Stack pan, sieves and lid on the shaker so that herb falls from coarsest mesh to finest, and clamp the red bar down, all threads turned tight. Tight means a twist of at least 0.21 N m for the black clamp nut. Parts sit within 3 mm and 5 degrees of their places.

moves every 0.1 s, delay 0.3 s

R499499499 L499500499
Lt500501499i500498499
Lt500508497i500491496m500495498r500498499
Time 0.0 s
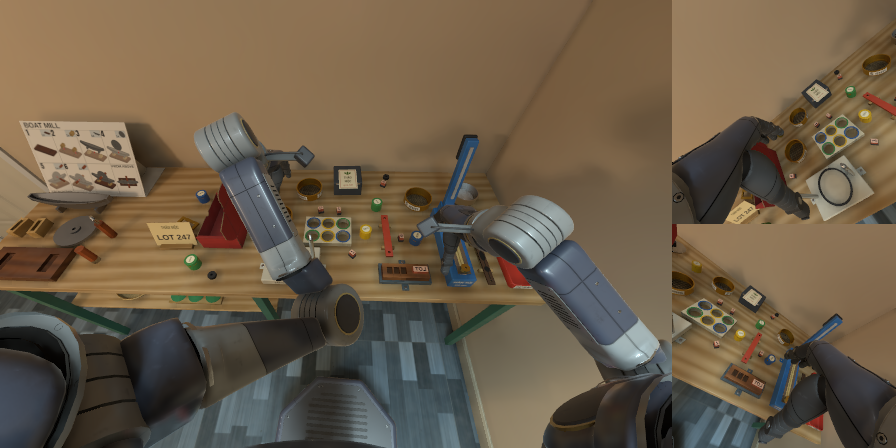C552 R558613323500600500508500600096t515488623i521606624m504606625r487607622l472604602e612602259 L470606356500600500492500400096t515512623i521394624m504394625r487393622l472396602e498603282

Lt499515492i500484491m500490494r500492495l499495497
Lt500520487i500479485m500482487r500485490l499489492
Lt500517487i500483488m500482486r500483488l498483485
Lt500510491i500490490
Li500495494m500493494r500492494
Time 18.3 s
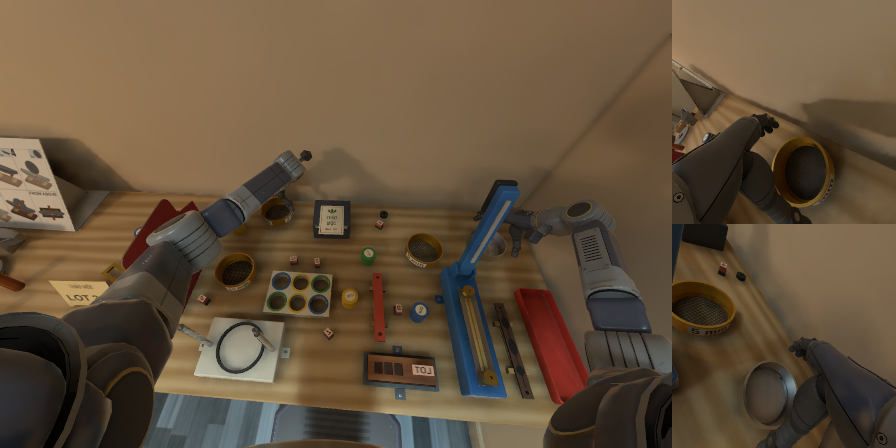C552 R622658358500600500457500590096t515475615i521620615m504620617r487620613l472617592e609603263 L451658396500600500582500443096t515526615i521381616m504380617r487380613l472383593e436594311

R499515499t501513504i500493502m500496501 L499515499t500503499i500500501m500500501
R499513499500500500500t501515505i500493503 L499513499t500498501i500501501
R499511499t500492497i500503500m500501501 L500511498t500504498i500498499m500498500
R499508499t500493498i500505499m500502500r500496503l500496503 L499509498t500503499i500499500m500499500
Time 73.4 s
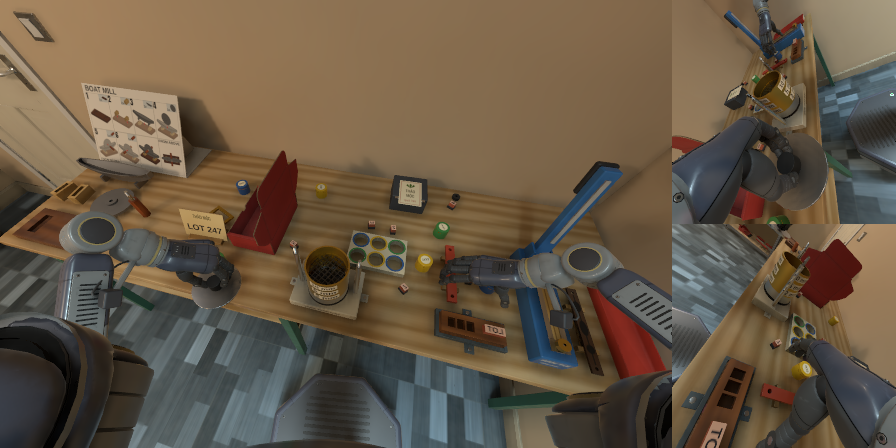C552 R586649310500600500410500543096t515474615i521619616m504620617r487620613l471617592e627575231 L433634312500600501403500477024t516475624i523436626m507436625r490457556l478458551e406618242

Lt501472491i498515495m499512495 B508474531
B506481523
B503488515
hold
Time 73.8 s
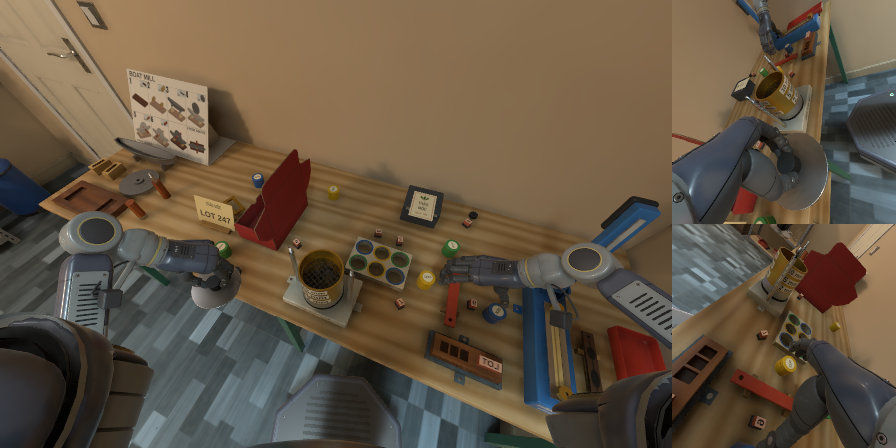C552 R585649310500600500410500543096t515474615i521619616m504620617r487620613l471617592e627575231 L433634312500600501403500477024t516475624i523436626m507436625r490457556l478458551e406618242

hold
hold
hold
hold
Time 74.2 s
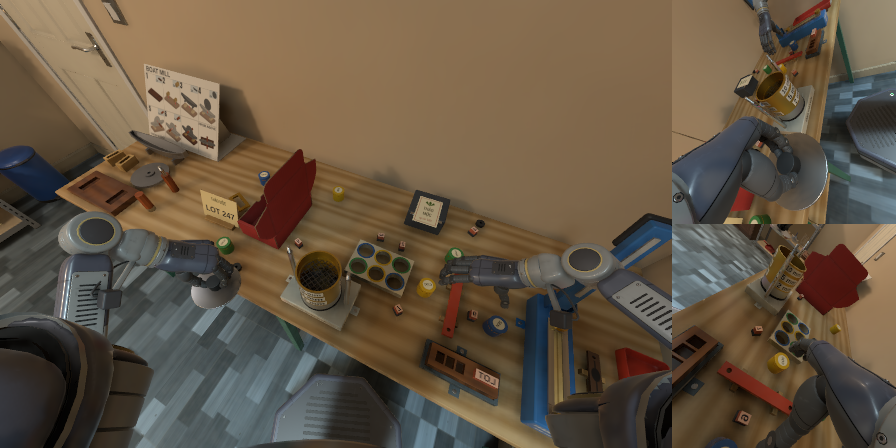C552 R585649310500600500410500543096t515474615i521619616m504620617r487620613l471617592e627575230 L433634312500600501403500477024t515475624i524436626m506436625r490457556l478458551e406618242

hold
hold
hold
hold
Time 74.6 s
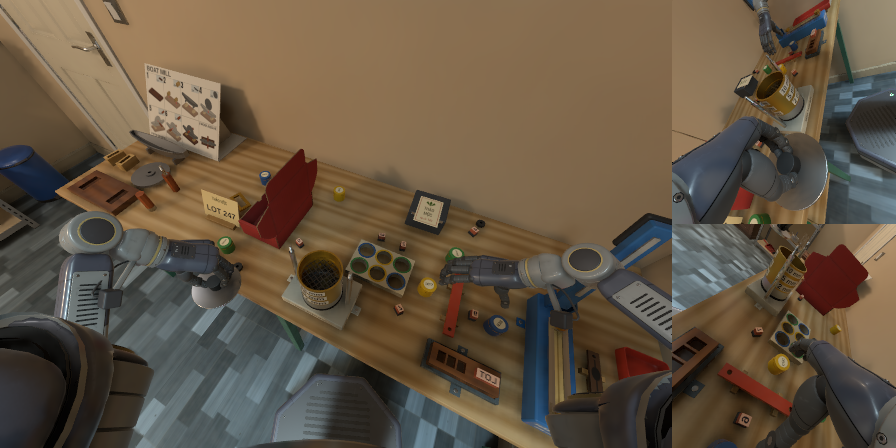C552 R586649310500600500410500543096t515474615i521619616m504620617r487620613l471617592e628575231 L433634312500600501403500477024t515475624i524436626m506436625r490457556l478458551e407618242

hold
Rt500502502i501497503m501498501r500493503l500499501
Rt501507505i502492506m501494504r500462504l501482511
Rt501511506i502489507m502490506r501428482l505447511
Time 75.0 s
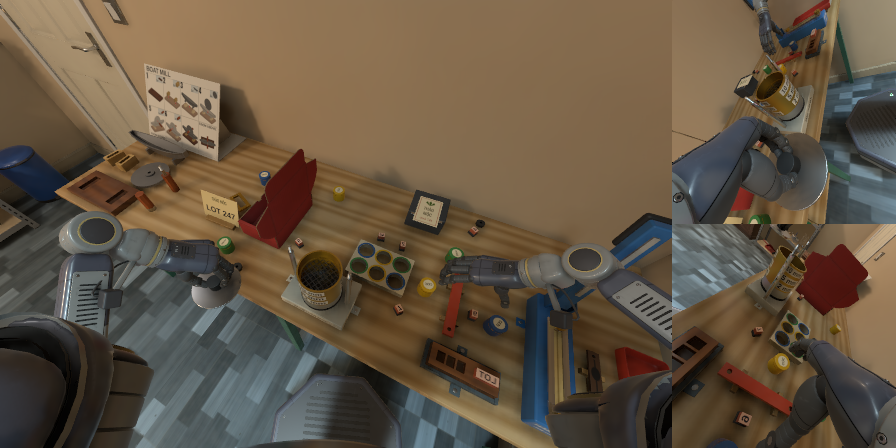C552 R586649310500600500410500543096t515474615i521619616m504620617r487620613l471617592e628575231 L433634312500600501403500477024t515475624i524436626m506436625r490457556l478458551e407618242

Rt500511506i502489506m502489507r502433456l507427484
Rr504463452l506445458
Ri500497501r502491472l505476460
Rl501497480
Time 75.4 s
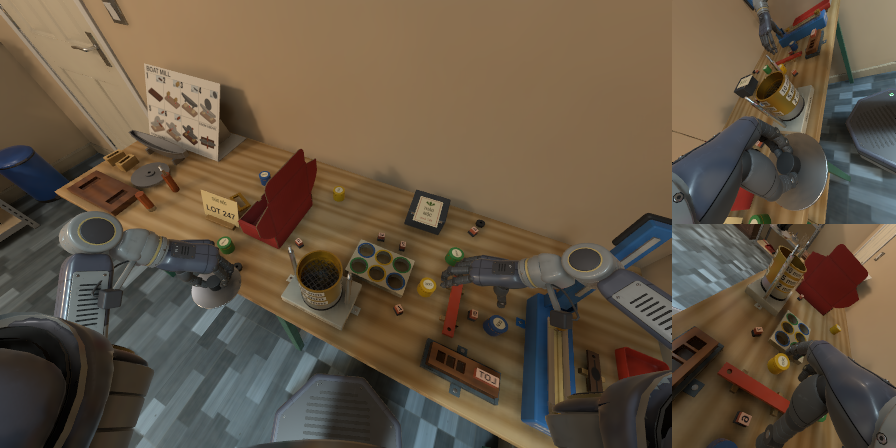C552 R586649310500600500410500543096t516482621i523611622m505612622r486560607l472579606e628575231 L433634312500600501403500477024t515475624i524436626m506436625r490457556l478458551e407618242

Rr500500498l501500494
Rr500500498l500501497
Rl501500498
Rl500500499
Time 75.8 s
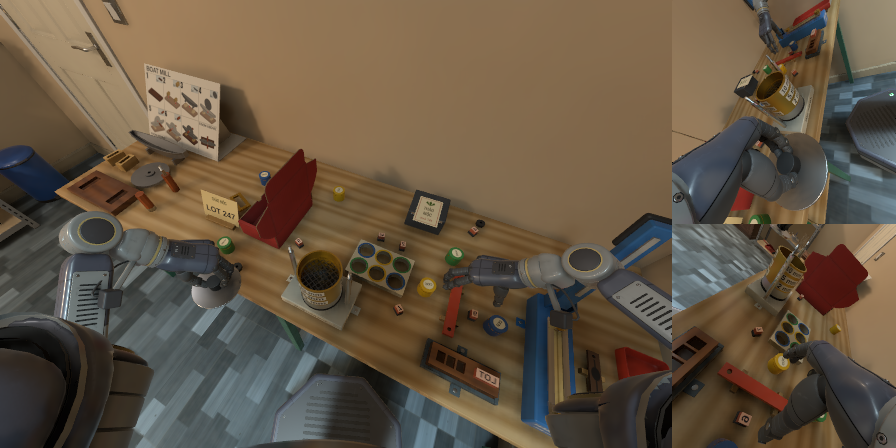C552 R586649310500600500410500543096t516488623i524606624m506607626r490540568l478538563e628575231 L433634312500600501403500477024t515475624i524436626m506436625r490457556l478458551e407618242

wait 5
R498509501t499513501i500487501m500491499 L506495500
R496518503t499517501i500484501m500488499 L514490501
R496521504i500486501m500489500 L524483503
R496519503t500512500i500487500m500487500 L532477505e490493520
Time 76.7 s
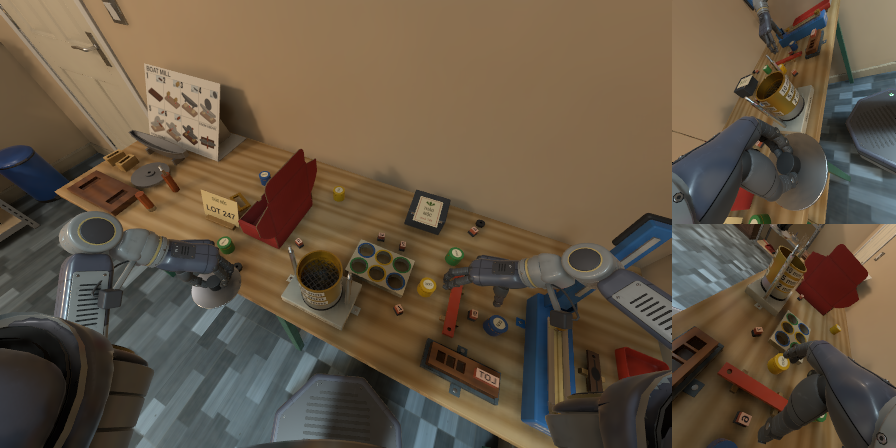C552 R586649310500600500410500543096t516488623i524605624m506606626r490540566l478539560e628575231 L433634312500600501403500477024t515475624i524436626m506436625r490457556l478458551e407618242

R497512501t500514500i500488500m500487500 L538474505e480483524
Rt500508500i500489500m500488500 L540472505e480481531
Rt500505500i500495500m500489500 L541471505e488484539
Rt500503500i500497500m500495500 L542471505500500499500e494484544
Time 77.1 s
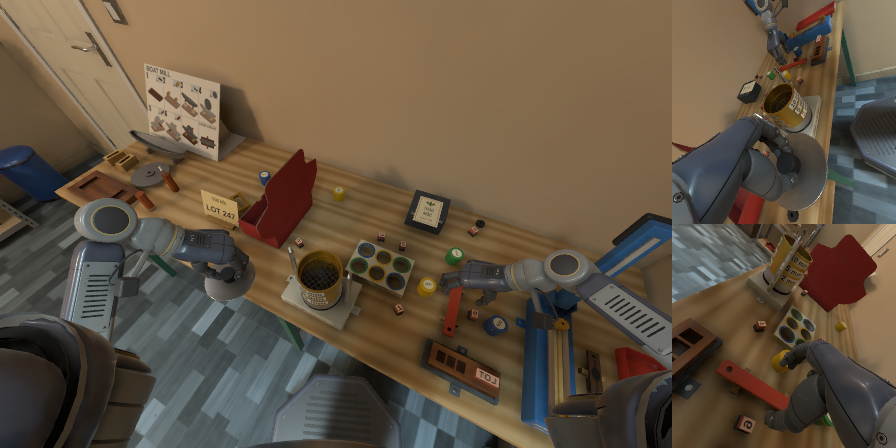C552 R584658312500600500410500543065t515508624i523585625m506589625r490540566l478539560e626581233 L445626314500600501403500477024t515475624i524436626m506436625r490457556l478458551e404617248

Rm500496500 L542472506e497481547
Rt500503500i500497500m500499500l501500499 L541472506
Rt501511499i500494499m500494499r500501498l501501498 L541472505499500500500
Rt500503500i500498500m500498500r500501500l500500499 L542474505
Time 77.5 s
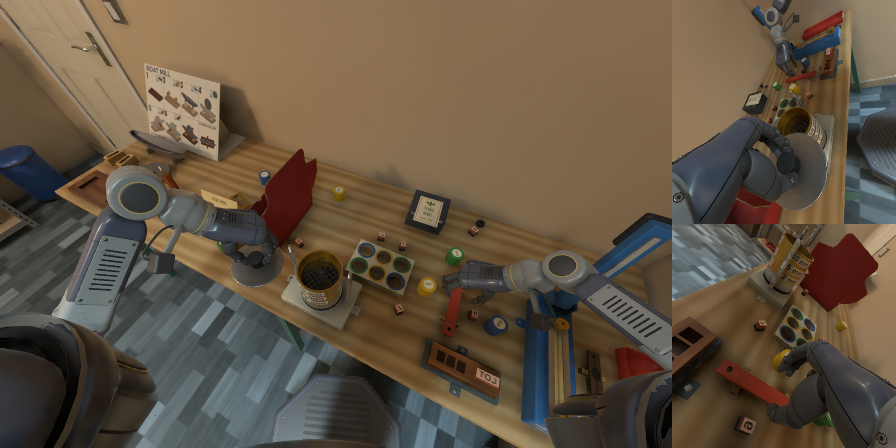C552 R584658312500600500410500543047t515516624i523577625m506578625r490540566l478539560e626581234 L463614317500600500403500478024t515475624i524436626m506436625r490457556l478458551e398609264

Rt500498500i500502500m500501500 L543485506
Rr500500501l500500501 L542500506
L530522504
L515540502
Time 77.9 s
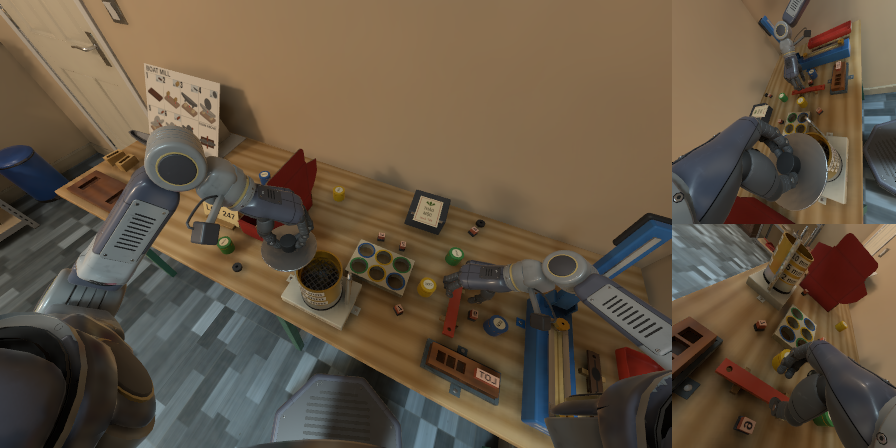C552 R584658312500600500410500543037t515522624i523573625m506574625r490540566l479539559e626581233 L482602319499600499402499478024t515475624i524436626m506436625r490457556l478458551e401599286

L504546499
L499543498
L499533499
L499521499
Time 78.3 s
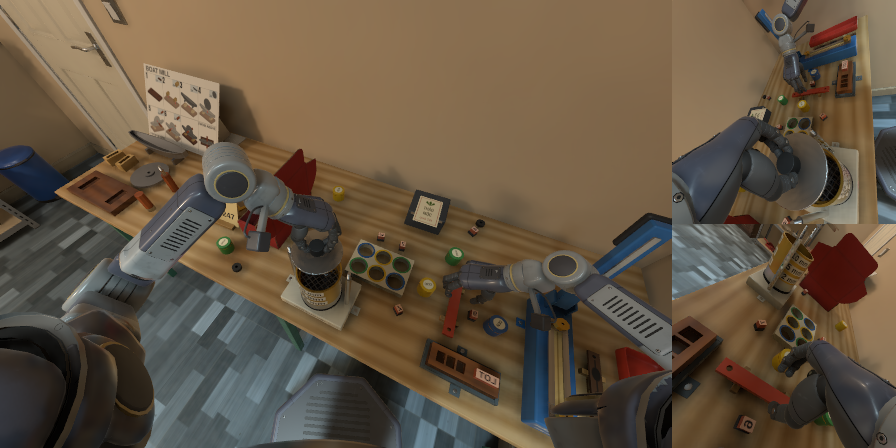C552 R584658312500600500410500543044t515517624i523576625m506577625r490540566l479539560e626581233 L493614321499600499403499478024t515475624i524436626m506436625r490457556l478458551e408601291

L499510499
hold
hold
hold
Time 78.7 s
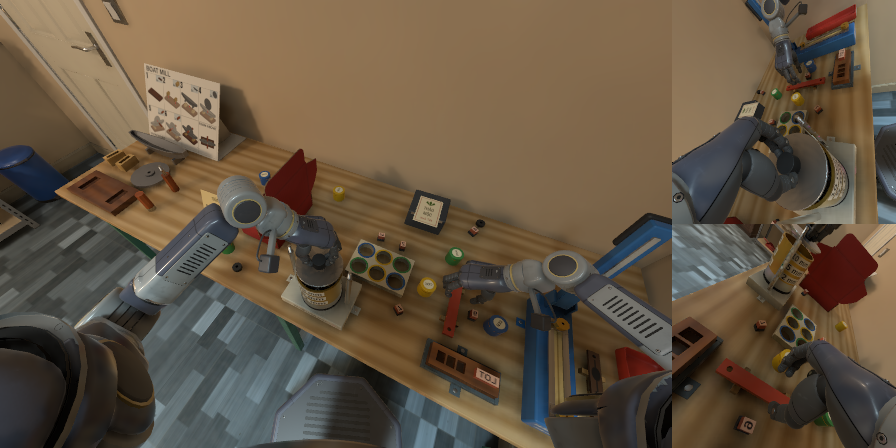C552 R584658312500600500410500543044t515517624i523576625m506577625r490540566l479539560e626581233 L493627321500600499403499478024t515475624i524436626m506436625r490457556l478458551e410610282

hold
hold
L499499499
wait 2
R499506500t500503500i500499500m500499500 L498501499500500499500
R499513500t501509499i500496500m500496500r500500498l500500499e498506504 L498504499
R499518499t500503500i500499500m500499500r500499500l501500500e497508505 L499506499
R499519498t501509499i500496500m500496500r500500498l500500499 L499506499
